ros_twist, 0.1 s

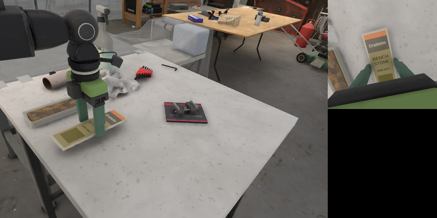R 398 -496 49, 0 -1 -100, -71 -71 1, 71. Camera -84 -641 433, 83 -8 -55, -3 -99 10

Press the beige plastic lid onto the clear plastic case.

twist: {linear: {x: 0.163, y: 0.185, z: 0.000}, angular: {x: 0.00, y: 0.00, z: 0.00}}
gripper: {position: 0.057}
